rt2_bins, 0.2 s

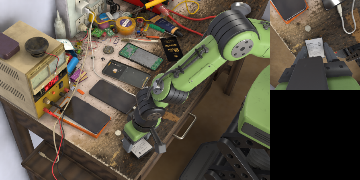R 348 357 790, 17 -4 -98, -27 -96 0, 61. Camera 51 882 1759, 33 -54 -77, -83 -56 4

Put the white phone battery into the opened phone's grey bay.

0 137 110 144 128 128 134 104
